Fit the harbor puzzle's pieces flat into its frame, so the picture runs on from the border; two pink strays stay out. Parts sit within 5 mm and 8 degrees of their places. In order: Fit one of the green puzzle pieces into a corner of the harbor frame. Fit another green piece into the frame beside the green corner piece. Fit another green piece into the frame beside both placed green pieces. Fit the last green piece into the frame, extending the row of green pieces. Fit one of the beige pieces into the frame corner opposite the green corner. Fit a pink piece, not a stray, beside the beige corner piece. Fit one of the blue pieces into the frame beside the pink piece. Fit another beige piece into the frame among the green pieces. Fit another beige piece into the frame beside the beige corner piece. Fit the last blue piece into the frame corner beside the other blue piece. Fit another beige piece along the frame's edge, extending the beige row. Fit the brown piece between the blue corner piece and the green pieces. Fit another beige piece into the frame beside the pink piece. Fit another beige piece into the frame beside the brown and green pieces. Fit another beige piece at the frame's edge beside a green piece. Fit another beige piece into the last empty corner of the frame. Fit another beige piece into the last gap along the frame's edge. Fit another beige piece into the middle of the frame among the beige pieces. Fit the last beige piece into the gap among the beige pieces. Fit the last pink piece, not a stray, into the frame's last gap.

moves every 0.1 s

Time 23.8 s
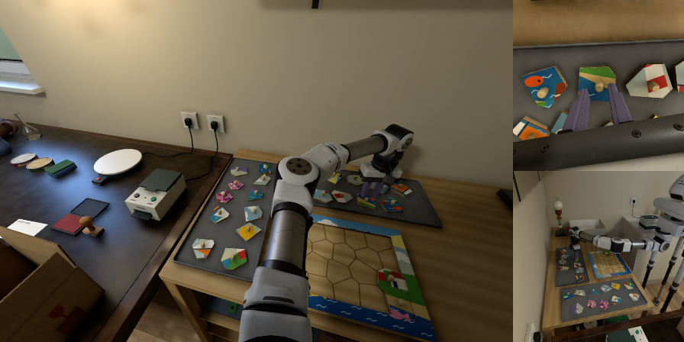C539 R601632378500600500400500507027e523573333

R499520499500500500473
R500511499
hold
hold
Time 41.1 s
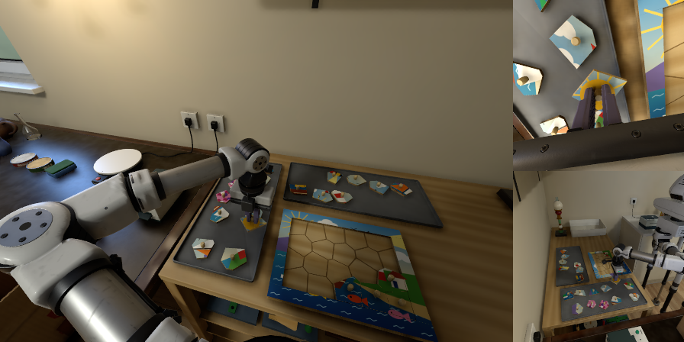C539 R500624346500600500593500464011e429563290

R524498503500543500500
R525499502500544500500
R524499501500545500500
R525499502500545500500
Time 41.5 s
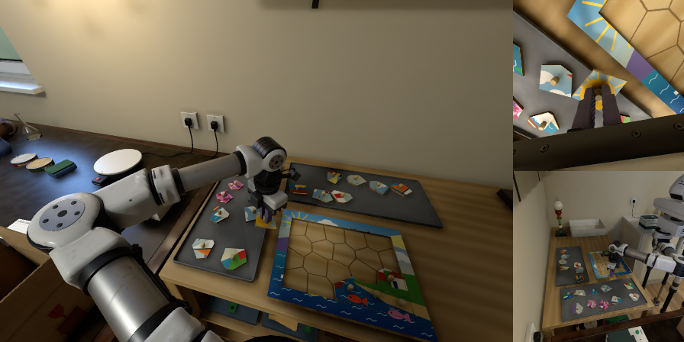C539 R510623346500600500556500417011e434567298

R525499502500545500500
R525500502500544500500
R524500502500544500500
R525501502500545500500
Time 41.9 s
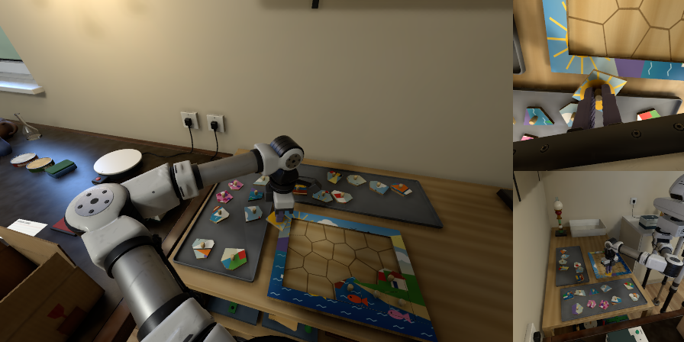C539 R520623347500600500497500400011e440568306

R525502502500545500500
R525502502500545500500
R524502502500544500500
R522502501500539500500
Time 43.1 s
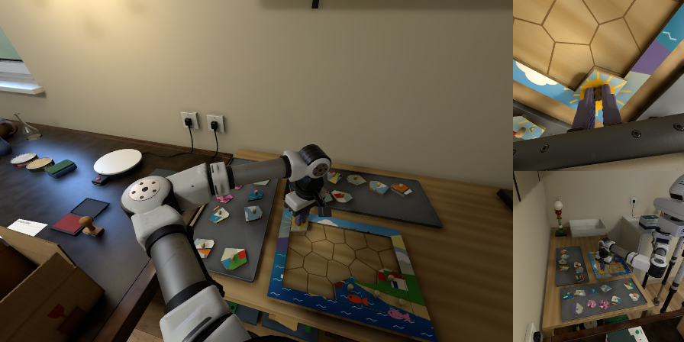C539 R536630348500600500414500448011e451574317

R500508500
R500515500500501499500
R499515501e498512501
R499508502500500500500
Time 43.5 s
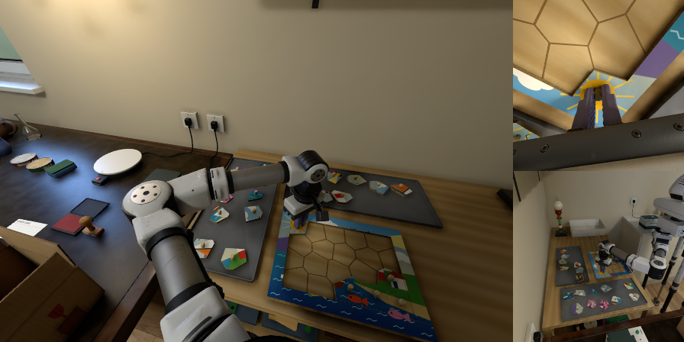C539 R536635348500600500414500449011e451577316

hold
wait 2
R499501500500500500516
hold
hold
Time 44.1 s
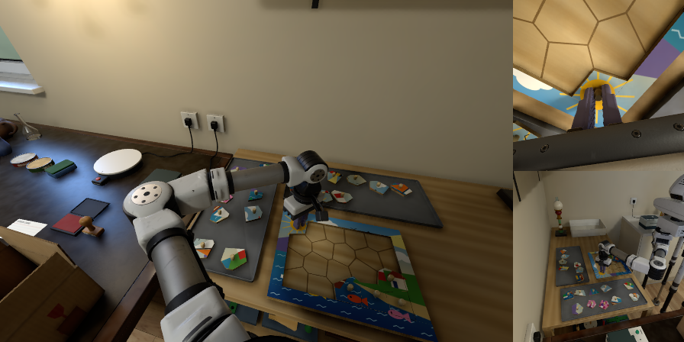C539 R536635349500600500414500449018e451578317

hold
hold
hold
R501494500
R501483500
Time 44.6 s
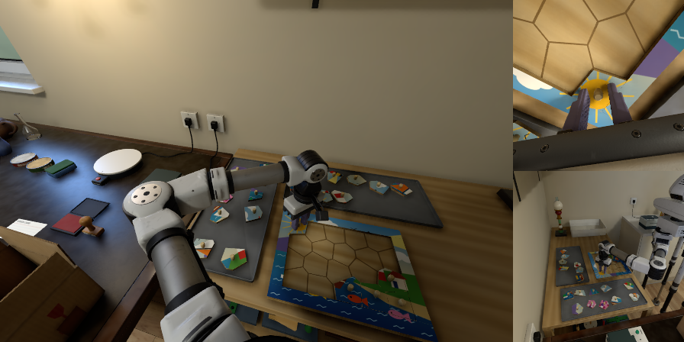C539 R536634349500600500414500449027e451577317

R497476504
R491476510
R484482521
R477489532501500501500
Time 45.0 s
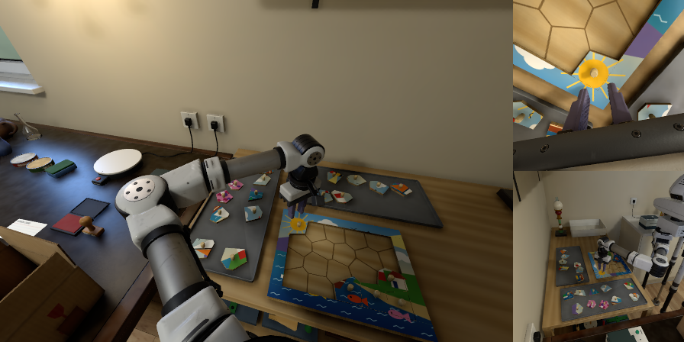C539 R531625354500600500414500449027e450573316

R470494541
R465495547501499501500
R462496550501499501500
R462496551502500501500
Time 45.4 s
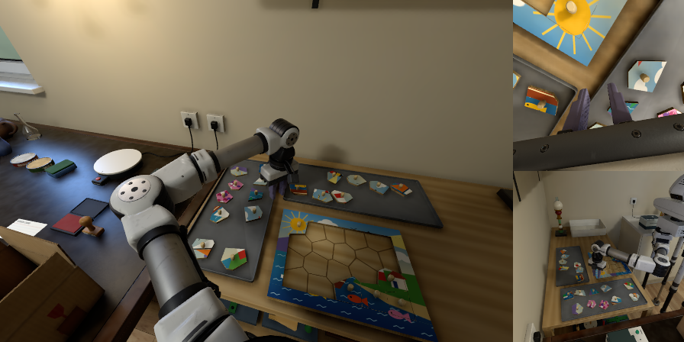C539 R517623373499600501415499448027e449572315

R462498550502500501500
R463499550502500501500
R463501551502499501500
R463502551502499501500
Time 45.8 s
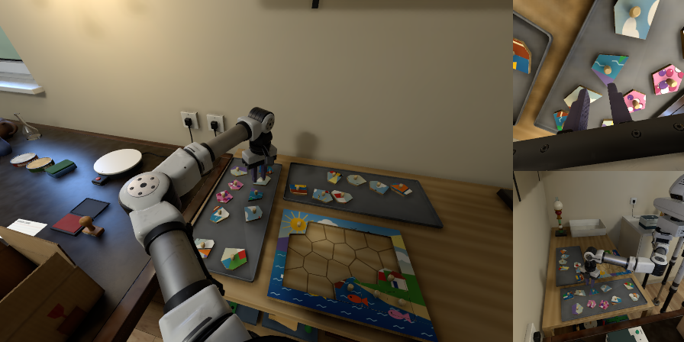C539 R502623393498600503415500447027e452571317

R463504551502500501500
R463505551502500501500
R465505547502500501500
R470505541502500501500
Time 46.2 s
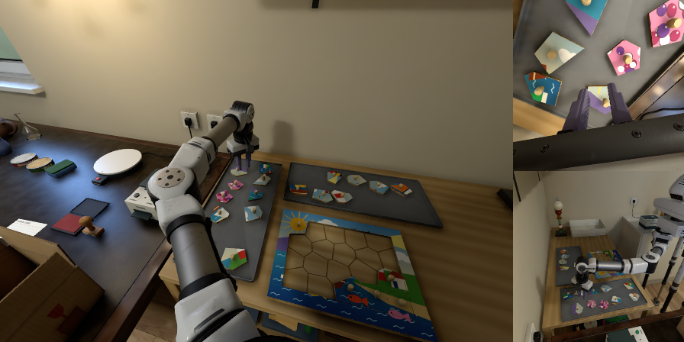C539 R487625412497600504415500447027e461572323

R477505532
R485506522
R492505513501499501500
R497503506
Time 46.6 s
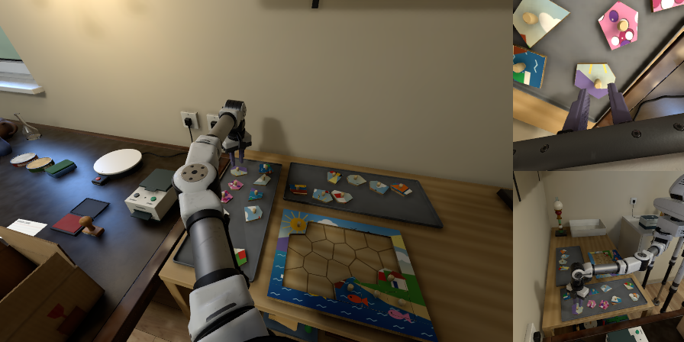C539 R482626421496600505415500447027e471573328

R500501502501500501500
hold
hold
R500511501
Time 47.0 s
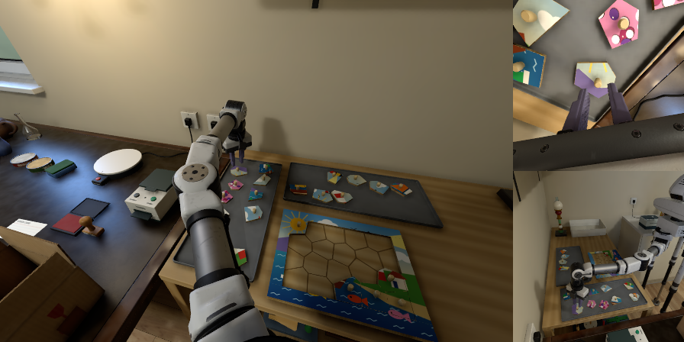C539 R482627421496600506415500447027e471573328

R500521502
R500526502
R499520502500500500473
R499511501
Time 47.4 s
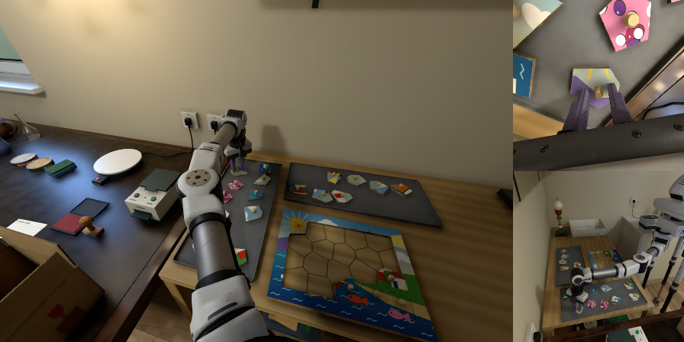C539 R481636421496600506415499447026e472577328

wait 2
R500500500
hold
R500499500
R501490500
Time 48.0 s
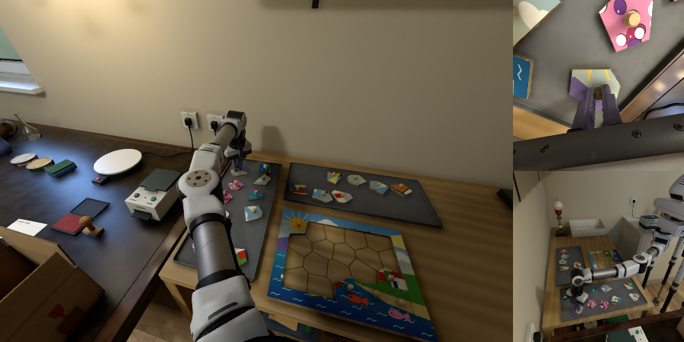C539 R481636421496600506415499447011e472578328

R501480499500499500500
R505471492500493500500
R510470483500485500500
R517477471500474500500
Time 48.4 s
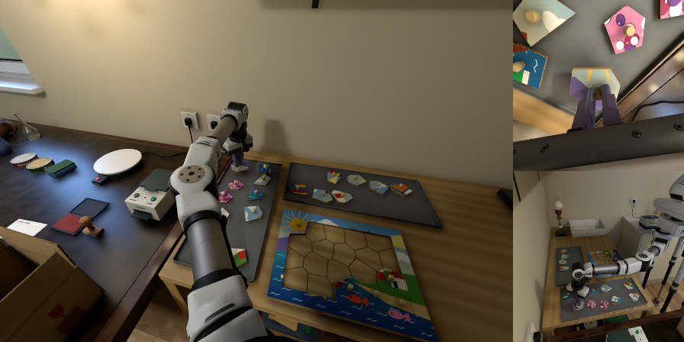C539 R483626418495600506421499439011e468573326

R523488461500465499500
R528495452499457499500e468499482
R531496448499453499500
R533497446499451499500
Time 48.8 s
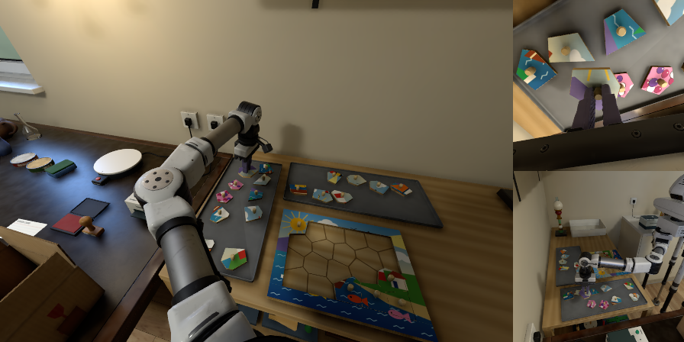C539 R494622401493600503465500406011e456571319

R533498445499450500500
R534499445499450499500
R534499445499450499500
R534500445499450499500
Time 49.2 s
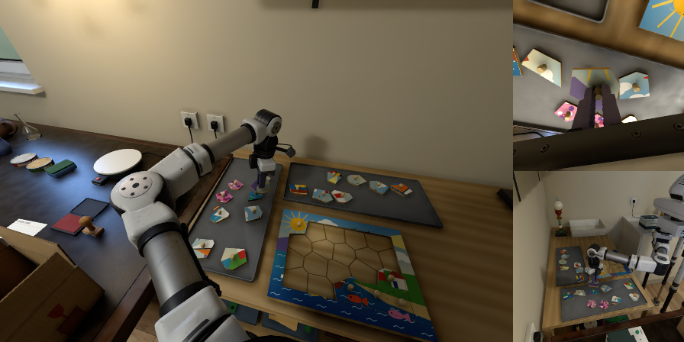C539 R507622379493600498532500405011e449570314

R534501445499450500500
R535503445500450500500e495500496
R535504446500450500500
R535505446499451499500
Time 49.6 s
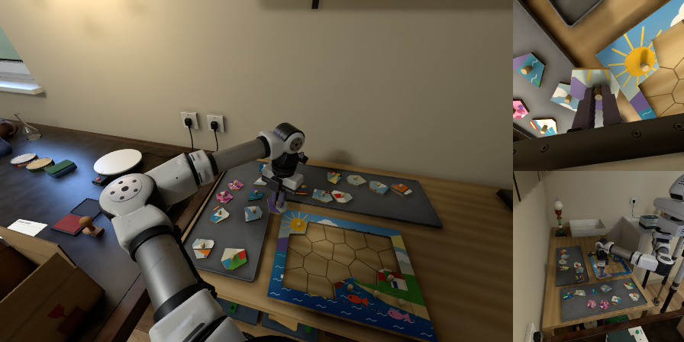C539 R521623357496600495585501447011e447569312

R534505447499452499500
R531505453499456499500
R526506461500463499500
R519513472499474499500
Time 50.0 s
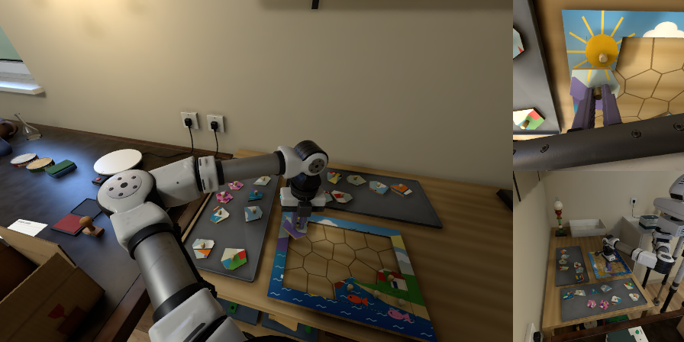C539 R533625338500600493600500505011e447567312

R512520482499483500500
R506516492
R502507497500497500500
hold
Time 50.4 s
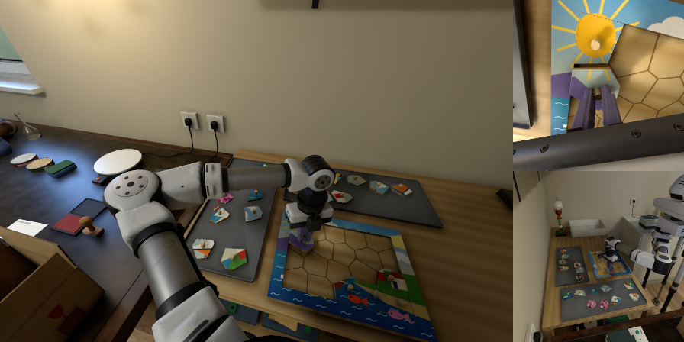C539 R536630333501600493598500520011e448568313

hold
hold
R501507501
R501514501
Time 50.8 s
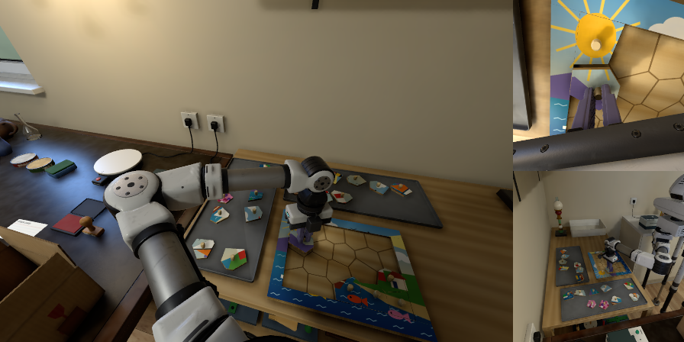C539 R536632333501600493598500520011e448568314

R500514501
R499508501
hold
R499501500
hold
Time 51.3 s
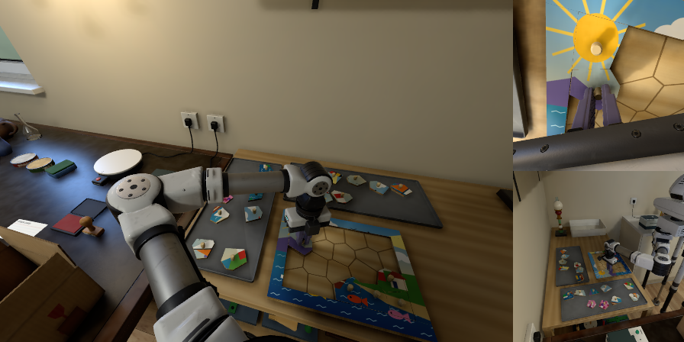C539 R536635334501600493598500520011e448570314

hold
R500500500500500500516
hold
hold
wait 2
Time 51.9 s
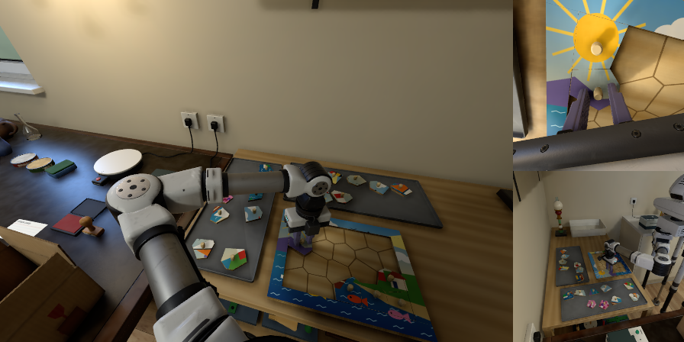C539 R536635334502600493598500520027e448570314

hold
R500494500
R500484500
R497477504500501500500e497494497
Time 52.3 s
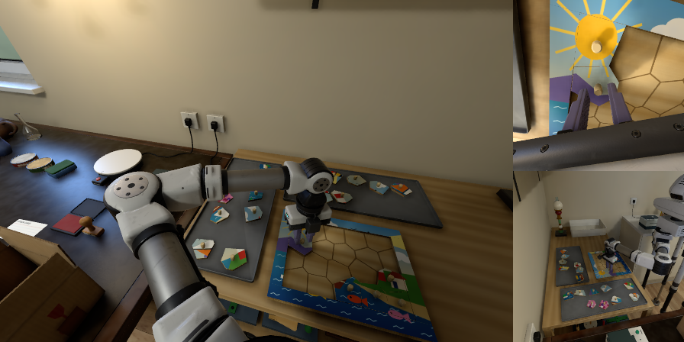C539 R536631334501600493598500520027e448569313

R493477511500502500500e496494496
R486483521501503500500
R479489532501505500500
R473493541502506500500
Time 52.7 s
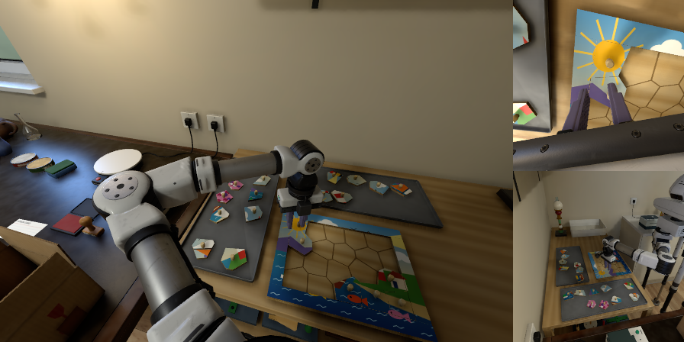C539 R529624344501600494599500515027e446567311

R469496547502507500500
R468497550502507501500
R467499551502508501500
R467501551503508500500
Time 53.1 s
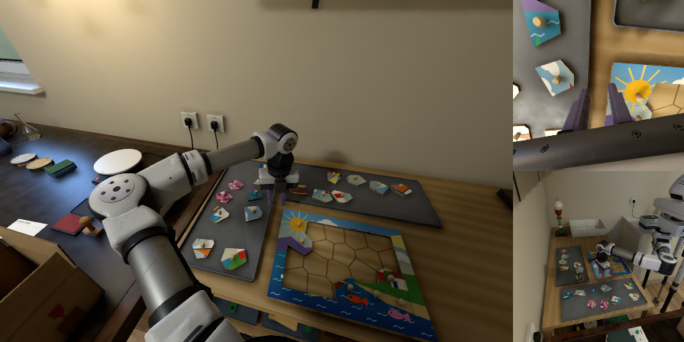C539 R516623363500600496600500505027e445567310

R467503551503508500500
R470504547502507500500
R474505541502506501500
R480506532502505500500
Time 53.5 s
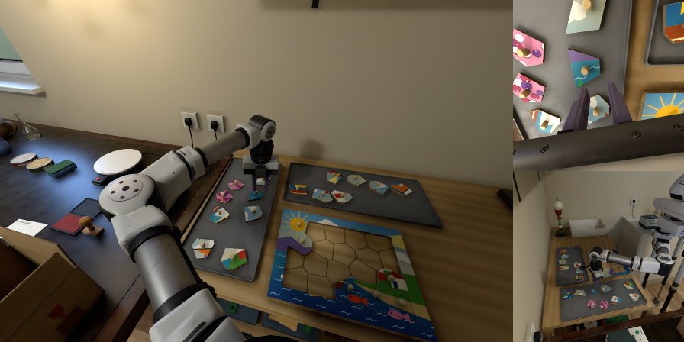C539 R504625381500600498600500495027e446569312

R487506522
R493505512501502500500
R497503505
hold
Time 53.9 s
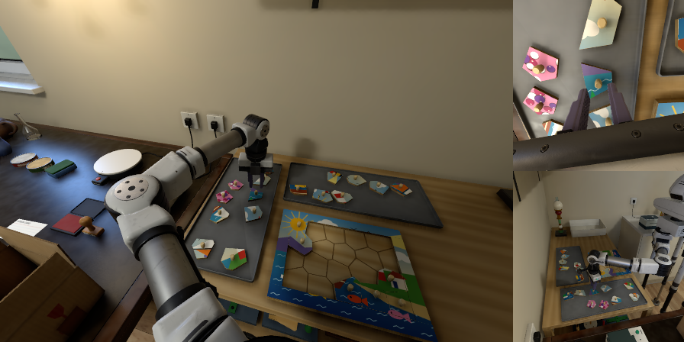C539 R502627386500600500600500493027e448570313

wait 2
R500511499
R499521499
R499526499
R500520500500500500473
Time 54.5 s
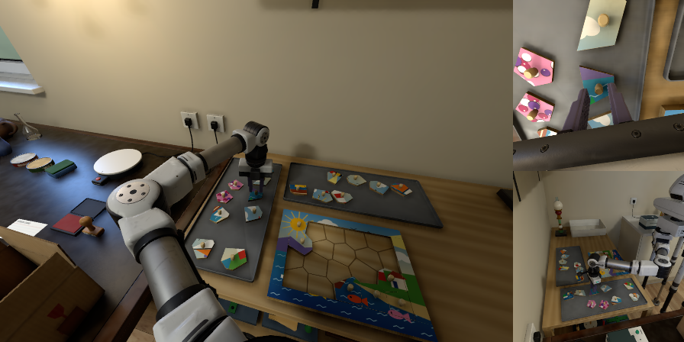C539 R501633386500600500600500493027e447574313

R500512500
hold
hold
hold
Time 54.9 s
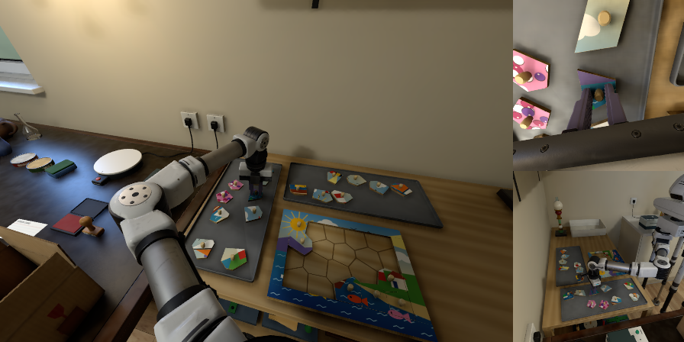C539 R501636386500600499600500493012e447575313

hold
R500498500
R500489500
R501480498
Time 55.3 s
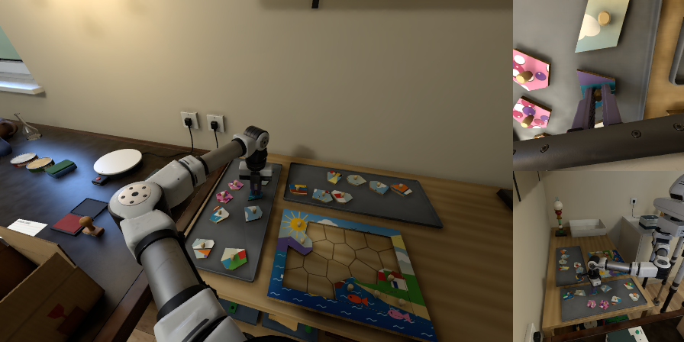C539 R501635386500600499600500493011e447574313

R504472491
R508471481500501500500
R514477467e489490489
R519486455500502500500e486494486
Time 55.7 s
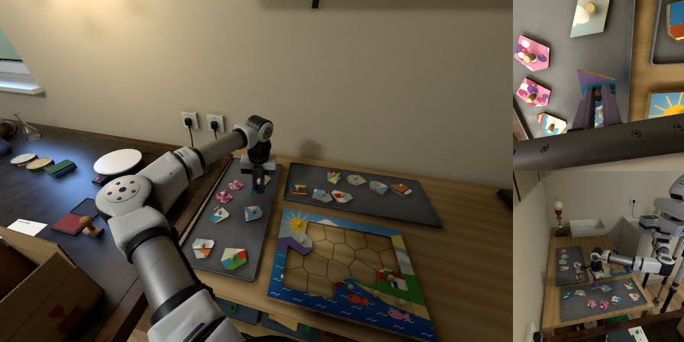C539 R505624379500600500600500492011e445569311

R523493445500502500500e485497485
R526496440499502500500
R527498437499503500500
R527501437
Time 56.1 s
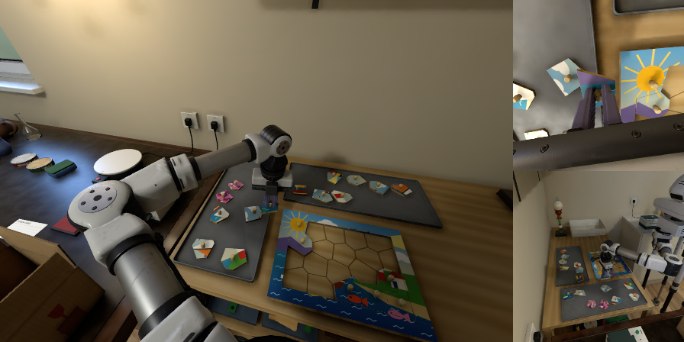C539 R514622356500600501599500489011e439567305

R527504437499502500500
R527505438499502500500
R524506445499503499500
R520507454
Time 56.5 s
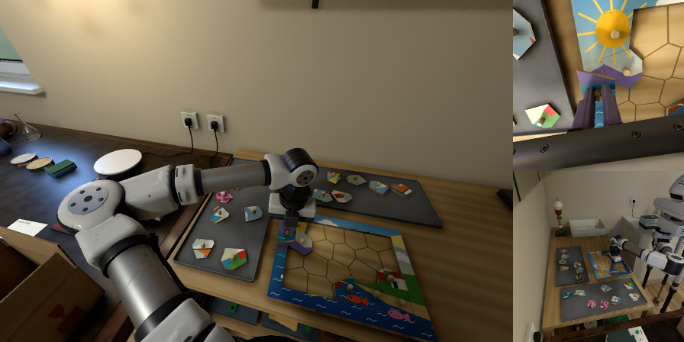C539 R525624331500600501599500485011e439565304

R514515467
R509521479499501500500
R505517490
hold
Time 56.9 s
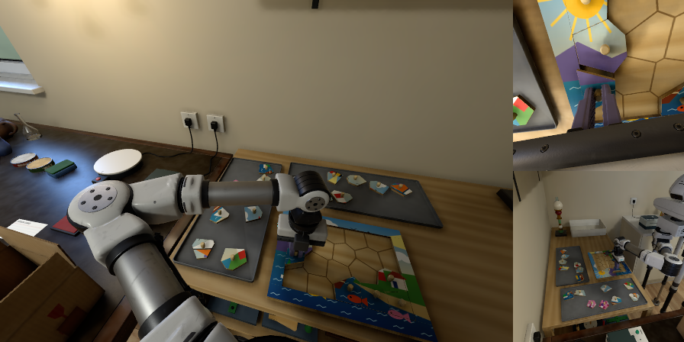C539 R529630322500600499599500484011e440567306

hold
hold
hold
R500508501
R501514501
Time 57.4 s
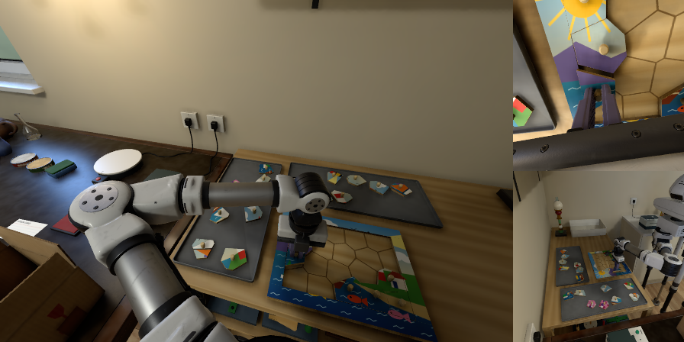C539 R529631322500600499599500484011e440568306

R500514502e501509502
R499508502e501507501
R499503501501500500500
hold
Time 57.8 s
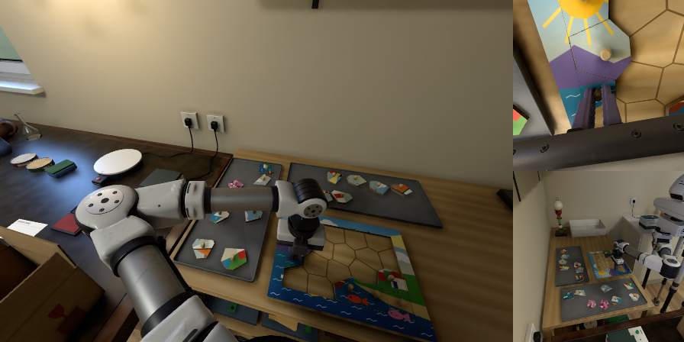C539 R529635322500600500599500484011e440571306

hold
hold
R500500500500500500516
hold
hold
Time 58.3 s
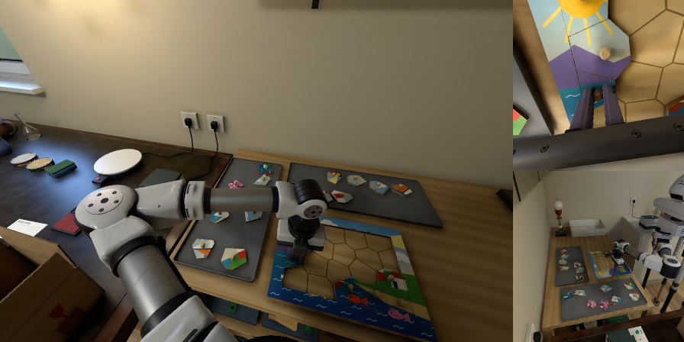C539 R529635322500600500599500484022e440571306

hold
hold
hold
R500494500
R500484500
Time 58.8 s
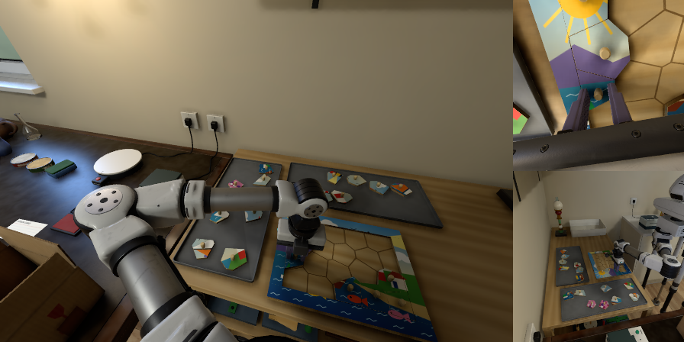C539 R529633322500600500599500484027e440570306

R494477500
R485477500
R471482500
R456489500
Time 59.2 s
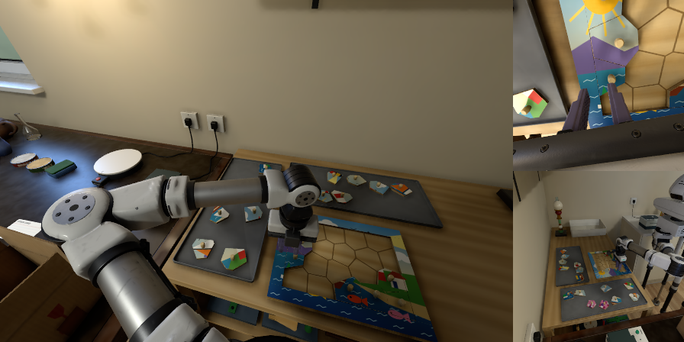C539 R521625322500600500599500484027e435566300

R443495499
R435499499e463513436
R437502499499501501500
R444504500
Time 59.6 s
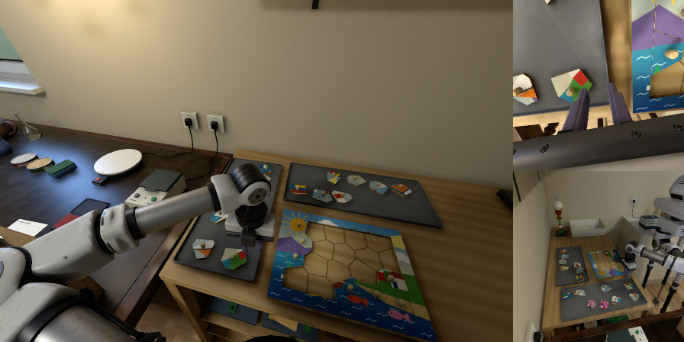C539 R497625322500600500599500483027e421571276

R457505500
R470505500500500500500
R484504500
R493502500
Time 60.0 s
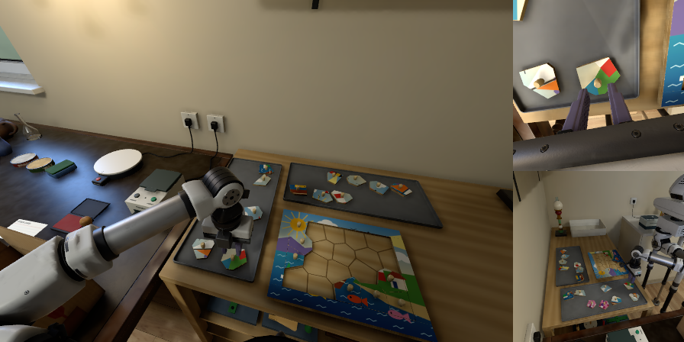C539 R486627322501600500599499483027e417573263

hold
hold
hold
R501511500
R501522500
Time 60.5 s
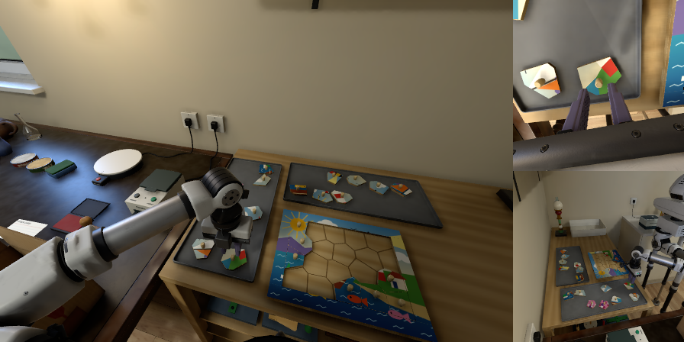C539 R485628322500600500599500483027e417574263

R500525500
R500520500500500500473
R500511500
hold
